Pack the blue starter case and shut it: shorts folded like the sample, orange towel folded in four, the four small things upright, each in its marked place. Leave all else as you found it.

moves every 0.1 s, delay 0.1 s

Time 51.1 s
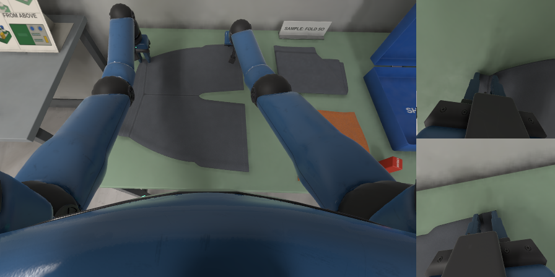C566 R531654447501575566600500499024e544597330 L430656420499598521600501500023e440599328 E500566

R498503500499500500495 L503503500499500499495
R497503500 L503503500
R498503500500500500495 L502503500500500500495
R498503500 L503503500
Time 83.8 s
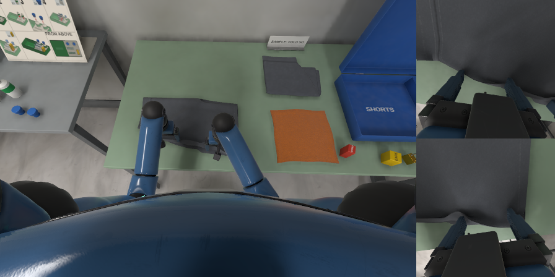C566 R515694327500600501600501499094e553648257 L456694338500600500600500500094e451647259 E500566

R499501497 L502502497
R499502493 L502502492
R499501488 L503500488
R498500486 L503499485
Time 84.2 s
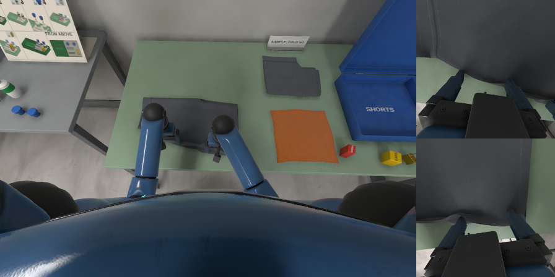C566 R515695324500600501600500499094e554648255 L457694335500600500600500500094e451648256 E500566

R498499486 L503500485
R499500486 L502500485
R499500486 L502500486
R499500486 L503501486
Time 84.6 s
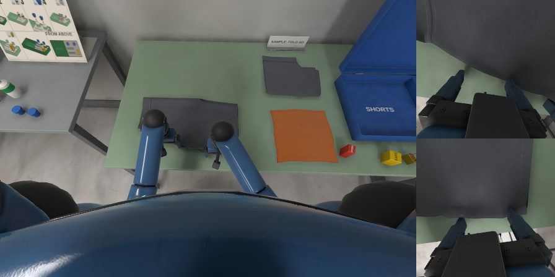C566 R514695318500600501600500499094e557648250 L458694328500600500600500500094e450648250 E500566

R499498488 L503499487
R499490490 L501490488
R499481494 L500480491
R500477496 L500477493
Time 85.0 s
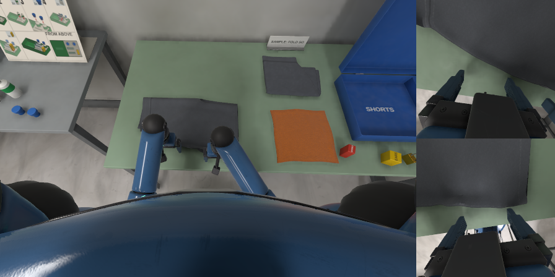C566 R514690314500600501600500499094e558648248 L459690323500600500600500500094e450648246 E500566

R500479497 L500479494
R500487498 L500488497
L500496499
hold
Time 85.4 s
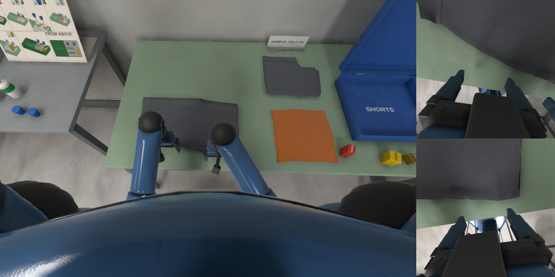C566 R514684313499600501600501499094e558648249 L459684322500600500600500499094e450648245 E500566

hold
B500500501
B503500510
B509501525
B515501541
